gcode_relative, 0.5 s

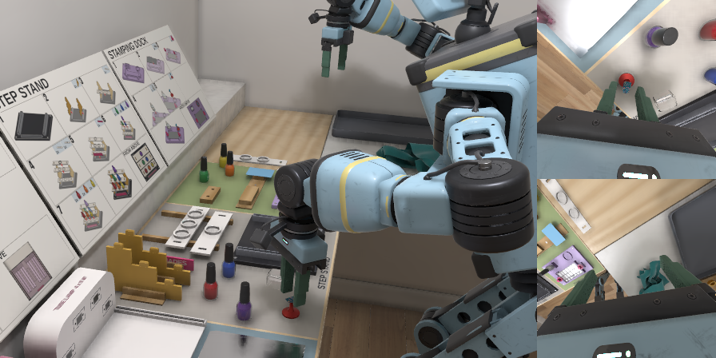R 527 -290 264, -1 0 -100, 0 -100 0, 110. L 263 487 45, 1 0 -100, 83 -55 1, 33. Base. Camera -77 1273 622, 42 -82 -39, -88 -47 5

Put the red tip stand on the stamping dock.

T2 G91 G1 X-0.2 Y0.3 Z-8.6 A0.0 B0.0 C0.0 S25.2
